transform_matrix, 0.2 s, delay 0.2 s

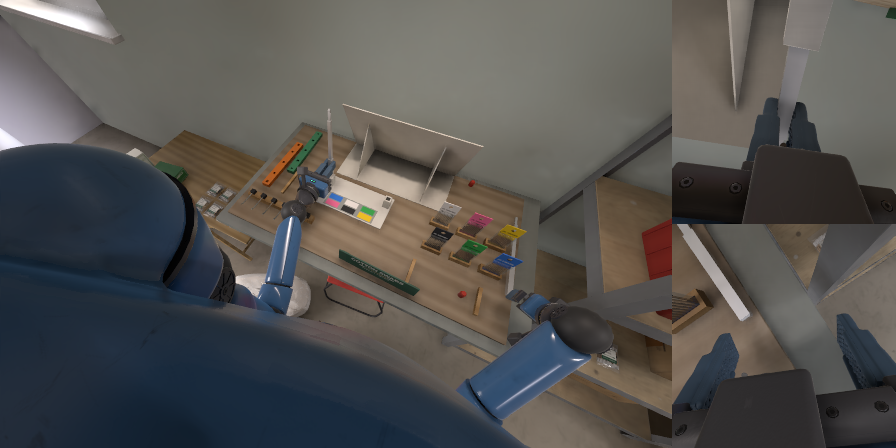R 429 -363 849, 44 -19 -88, -39 -92 0, 94. L 609 317 899, 100 -2 0, 2 100 0, 13. Base. Head 27 59. Camera 91 31 1493, 46 23 -86, 45 -89 0
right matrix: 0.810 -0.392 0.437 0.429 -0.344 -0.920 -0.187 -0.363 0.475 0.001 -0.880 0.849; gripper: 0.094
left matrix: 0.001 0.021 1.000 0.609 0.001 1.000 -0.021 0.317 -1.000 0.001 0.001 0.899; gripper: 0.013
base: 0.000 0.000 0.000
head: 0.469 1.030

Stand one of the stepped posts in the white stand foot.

right matrix: 0.809 -0.392 0.437 0.429 -0.344 -0.920 -0.187 -0.363 0.476 0.000 -0.880 0.849
left matrix: 0.000 0.022 1.000 0.609 0.000 1.000 -0.022 0.317 -1.000 0.000 0.000 0.890; gripper: 0.000
